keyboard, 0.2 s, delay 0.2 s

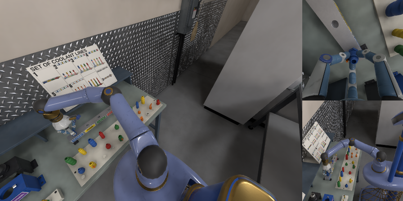R -508 660 335, 1 100 -1, -17 -1 -98, 19, tips 0 -16 144, 17 9 145, -16 8 145. Base. Camera 729, 0 74 67, 100 0 0

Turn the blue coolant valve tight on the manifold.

> d1 e20 x15 middle -1 0 1
